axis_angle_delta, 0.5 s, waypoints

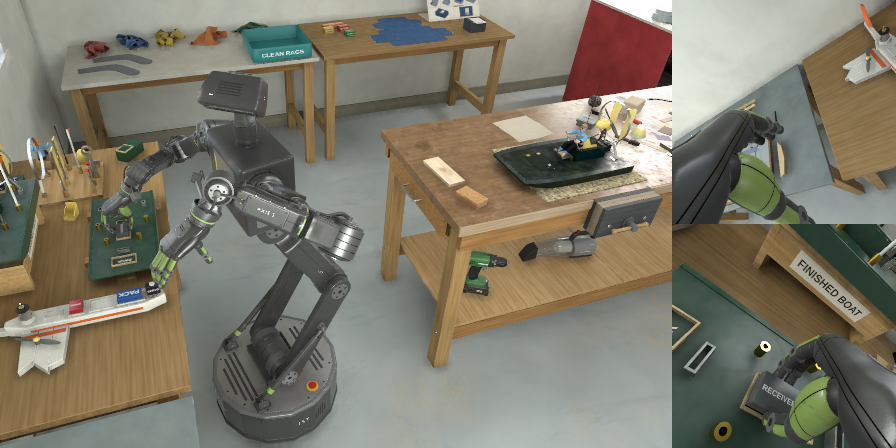R 406 -276 70, 0 2 -100, 97 -23 0, 35, tips 15 18 125, 24 67 125, 6 68 125, -10 43 56, -22 42 51. L 341 381 387, 0 0 -100, -100 0 0, 96, tips 15 12 123, 21 -106 124, 4 -106 125, -13 -107 122, -28 -104 102. Base. Camera 504 1325 1231, -40 -67 -62, -86 51 1

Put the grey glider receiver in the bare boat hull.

right position: -0.1 0.0 -0.5; rotation: -0.49 0.21 0.85 0.2; gripper: 2.0; thumb: 0.2 2.2 -0.5; index: -0.1 -1.1 -0.3; middle: -0.1 -1.0 -0.4; ring: 0.0 -0.1 0.0; little: 0.0 0.0 0.0
left position: 0.0 0.0 0.0
base: 0.0 0.0 0.0
